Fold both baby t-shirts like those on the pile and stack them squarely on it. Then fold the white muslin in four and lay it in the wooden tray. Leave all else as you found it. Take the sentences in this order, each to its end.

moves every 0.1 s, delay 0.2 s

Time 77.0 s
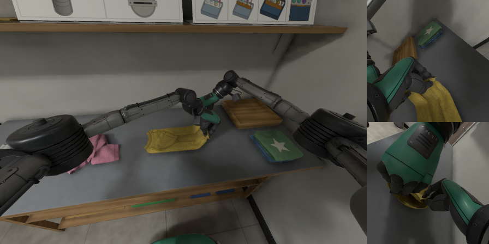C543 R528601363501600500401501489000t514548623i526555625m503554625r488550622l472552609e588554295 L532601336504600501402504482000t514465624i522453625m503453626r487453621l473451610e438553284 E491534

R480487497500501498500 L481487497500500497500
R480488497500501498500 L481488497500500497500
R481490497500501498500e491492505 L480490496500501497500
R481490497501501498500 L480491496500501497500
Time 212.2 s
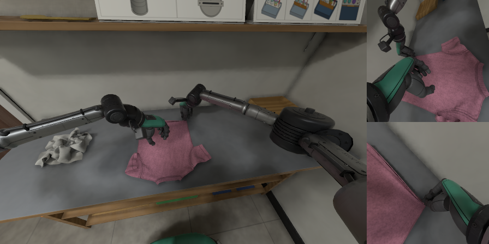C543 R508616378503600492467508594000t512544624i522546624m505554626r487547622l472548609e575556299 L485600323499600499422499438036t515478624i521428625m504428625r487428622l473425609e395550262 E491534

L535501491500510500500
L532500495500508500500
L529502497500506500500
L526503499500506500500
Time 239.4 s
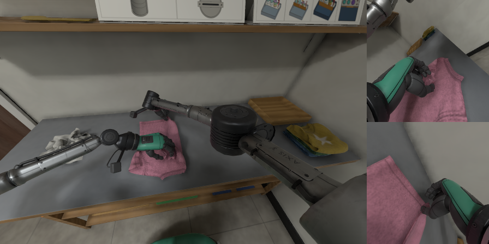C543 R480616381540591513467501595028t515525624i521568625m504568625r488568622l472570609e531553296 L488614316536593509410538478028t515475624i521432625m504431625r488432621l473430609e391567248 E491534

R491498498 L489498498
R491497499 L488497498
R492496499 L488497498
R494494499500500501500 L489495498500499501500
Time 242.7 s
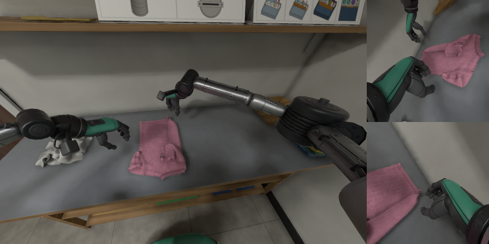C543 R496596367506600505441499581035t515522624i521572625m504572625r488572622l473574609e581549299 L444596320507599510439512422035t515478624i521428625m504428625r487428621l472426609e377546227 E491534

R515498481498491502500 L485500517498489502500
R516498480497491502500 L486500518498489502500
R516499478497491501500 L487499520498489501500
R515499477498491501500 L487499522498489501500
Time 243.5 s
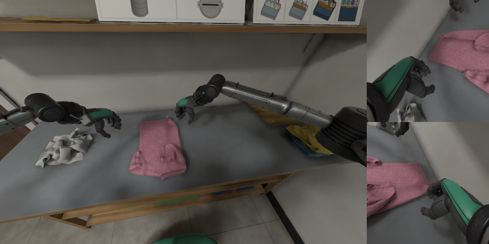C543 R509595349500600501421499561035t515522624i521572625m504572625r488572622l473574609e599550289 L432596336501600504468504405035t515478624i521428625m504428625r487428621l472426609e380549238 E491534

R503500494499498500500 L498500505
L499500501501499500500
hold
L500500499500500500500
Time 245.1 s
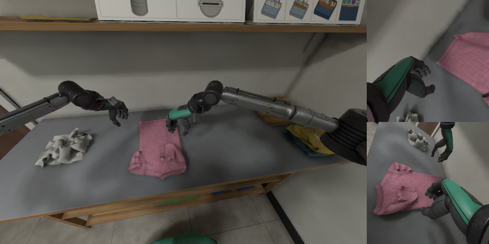C543 R498595331500600500406500534035t515522624i521572625m504572625r488572622l473574609e597551290 L436598353500600501482501402035t515478624i521428625m504428625r487428621l472426609e390551255 E491534

R478501482500492500500 L508504515500497500500
R478502483500492500500 L507504514500497500500
R477503485500493500500e484500508 L507505513499497501500
R477504486500494500500 L507505513499497501500
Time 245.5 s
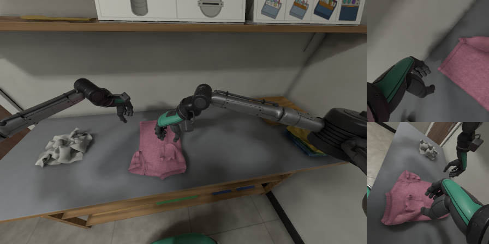C543 R489596323500600500402500522035t515522624i521572625m504572625r488572622l473574609e591552293 L440600360500600500487500401035t515478624i521428625m504428625r487428621l472426609e396553262 E491534

R476505486500494500500 L507505513500497500500
R476507486500495500500 L507507512500497500500
R475507486500495500500 L507508511500497500500
R474508487500495500500 L507508510500498500500
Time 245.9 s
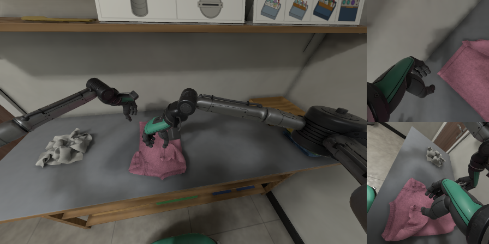C543 R478598317500600500401500513035t515522624i521572625m504572625r488572622l473574609e583554297 L443602366500600498492498400035t515478624i521428625m504428625r487428621l472426609e402554267 E491534

R474509488500495500500 L507508510499498500500
R473510488500496500500 L506509509499498500500
R474510489500497500500 L506509508500498500500
R476509491500497500500e477502504 L505508506500498500500e508499506
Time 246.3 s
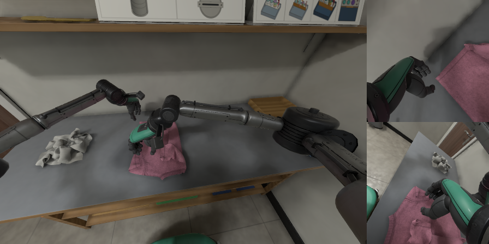C543 R467602311501600500400501505035t515522624i521572625m504572625r488572622l473574609e572556299 L446606371500600497495497400035t515478624i521428625m504428625r487428621l472426609e407555271 E491534

R480508494 L504507505
R485505496500499500500 L503504504500499500500
R490504497 L502503502
R495502498 L501501501
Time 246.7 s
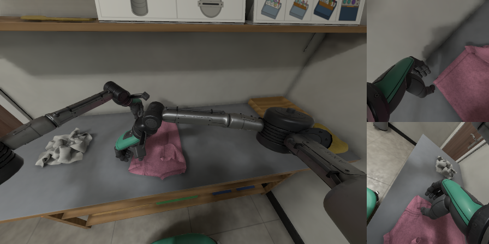C543 R457606308501600499400501502035t515522624i521572625m504572625r488572622l473574609e564557300 L448610373500600497498497400035t515478624i521428625m504428625r487428621l472426609e410555273 E491534

R498500499
hold
hold
R500502500 L500501500
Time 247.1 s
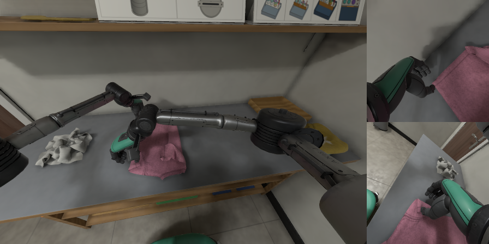C543 R455607307501600499400501502035t515522624i521572625m504572625r488572622l473574609e562558300 L448610374500600497498497400035t515478624i521428625m504428625r487428621l472426609e411555274 E491534

R499505500501500499500 L501503500
R498508499 L501506500500500501500
R498509499500500498500 L501507500
R498510500500500498500 L502508500
R498511500500500498500 L502508500
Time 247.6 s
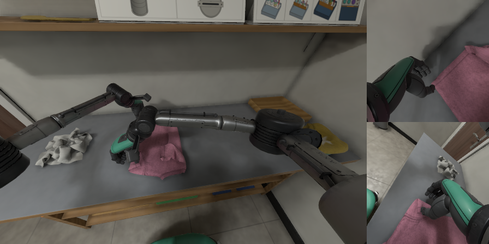C543 R455609307503600500400503502035t515522624i521572625m504572625r488572622l473574609e561558300 L448612374500600497498497400035t515478624i521428625m504428625r487428621l472426609e412556274 E491534

R498511500500500498500 L501508501
R498510500 L501507501
R498508499501500499500 L501506500
R498506499 L501504500500499500500
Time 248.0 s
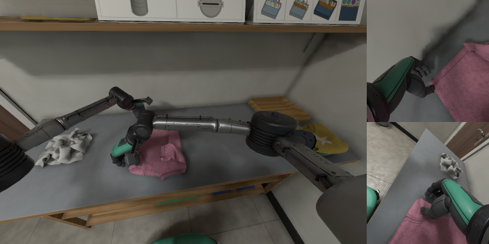C543 R454614307506600500400506502035t515522624i521572625m504572625r488572622l473574609e558560300 L449616374500600497498497400035t515478624i521428625m504428625r487428621l472426609e413558274 E491534

hold
hold
hold
R500500500 L500500500
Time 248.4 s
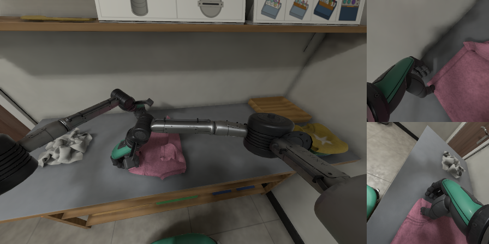C543 R453616307507600501400507502035t515522624i521572625m504572625r488572622l473574609e557561299 L449617374500600496499496400035t515478624i521428625m504428625r487428621l472426609e413558274 E491534

R500502500 L500502499
R500503500 L500503499
R501503500 L500503500
R501502500 L500502500
R500502500 L500502500
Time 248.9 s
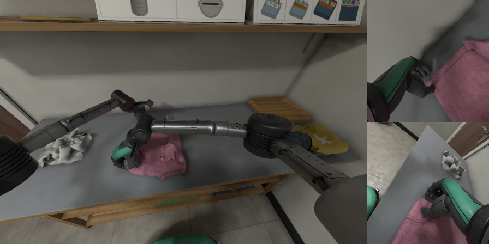C543 R453617307507600501400507502035t515522624i521572625m504572625r488572622l473574609e557561299 L449618374500600496499496400035t515478624i521428625m504428625r487428621l472426609e414559274 E491534

R500503500 L500503499
R500503499 L500503499
R500502500 Li500499501
hold
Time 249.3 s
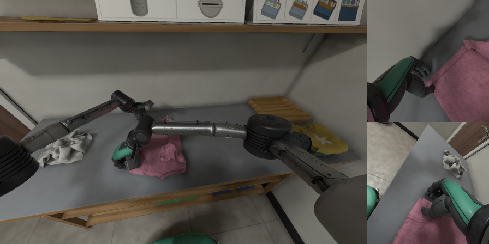C543 R453619307507600501400507502035t515522624i521572625m504572625r488572622l473574609e557562299 L449619374500600497499497400035t515478624i521428625m504428625r487428621l472426609e414559274 E491534

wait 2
R500500500t501500500
R501501500500500502500 L500504499501500501500i501499500
R501503500500500503500 L500504499502500501500i501498500
R501503500500500503500 L500503499502500500500
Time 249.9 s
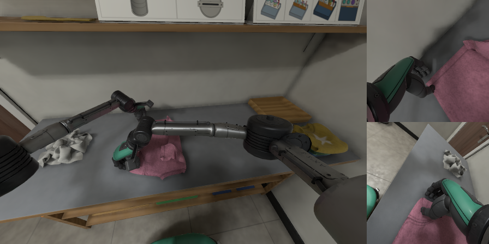C543 R453619307506600501400506502035t515522624i521572625m504572625r488572622l473574609e558562299 L449619375500600498499498400035t515478624i521429625m504428625r487428621l472426609e413559274 E491534

R500503500499500503500 L500503499t500500501
R500504500 L500503500501500500500
Lt500501501i500501500
hold
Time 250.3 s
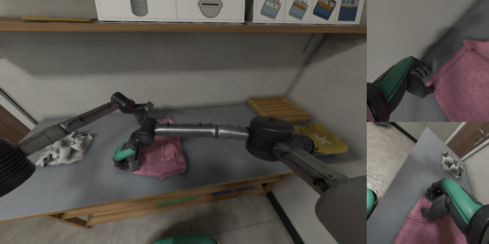C543 R453619307502600500400502502036t514521624i521572625m504572625r488572622l473574609e559563299 L449619374500600501499501400035t515478624i522427625m504428625r487428621l472426609e412560273 E491534

L499504500i499501500
Lt501501500
hold
Rt501505500i500496500m500495500r500495500l500495500 L499504499t501495500i500505500m500504500r500504500l500505500
R501504501 Lt500495500
R502503501i500496500m500495500r500495500 L500504498i500505500m500504500r500504500l500505500
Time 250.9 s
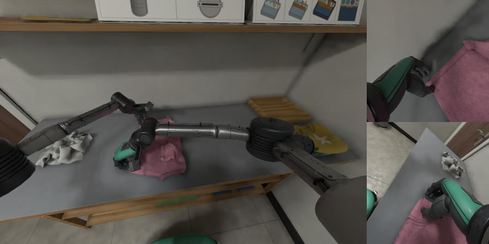C543 R453619307502600500400502502033t514522624i521570625m504570625r488570622l473572609e559563299 L449618374500600501499501400032t515477624i521430625m504430625r487430621l472428609e412560273 E491534

Rt501505500i500496500m500495500r500495500l500495500 L500504498t500495500i500505500m500504500r500504500l500505500
Rt501505500i500496500m500495500r500495500l500495500 L499504499t501495500i500505500m500504500r500504500l500505500
R501503500i500496500m500495500r500495500l500495500 L498504499t501495500i500505500m500504500r500504500l500505500
Rt500506500i500496500m500495500r500495500l500495500 L499504498t501494500i500505500m500504500r500504500l500505500
